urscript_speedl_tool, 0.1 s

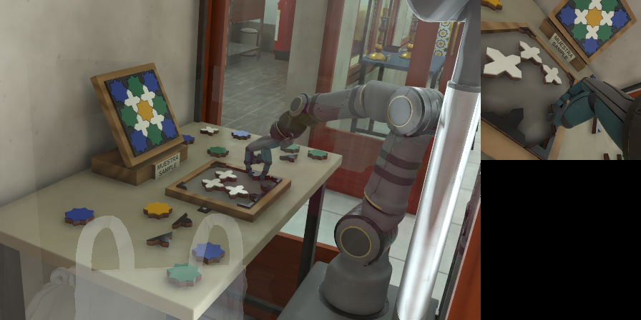R 81 506 1181, 0 100 1, -88 -1 48, 12, tips 14 22 105, 13 54 106, 6 38 53. Base. Camera 533, 3 37 93, 100 -8 0

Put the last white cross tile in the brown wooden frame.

speedl(in_tool([0.000, 0.000, -0.035, 0.00, 0.00, 0.00]), a=5)
rq_move(160)
set_thumb([-0.005, -0.032, 0.000])
set_index([-0.003, 0.029, -0.005])
set_middle([0.000, 0.008, 0.012])
set_base([0.000, 0.000, 0.00])
